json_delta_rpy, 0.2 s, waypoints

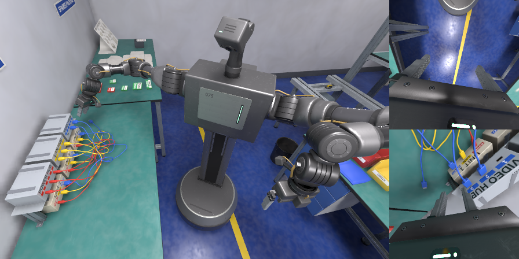R 194 -822 162, 36 -41 -84, 93 14 33, 36. L 400 292 312, 0 0 -100, -49 87 0, 110. Camera 735 77 883, -67 -22 -71, -35 93 5

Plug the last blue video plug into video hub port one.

{"right": {"position": {"x": -32.8, "y": -31.9, "z": -41.0}, "rotation": {"roll": 7.0, "pitch": 5.2, "yaw": -10.2}}, "left": {"position": {"x": 0.5, "y": -0.6, "z": 0.0}}}
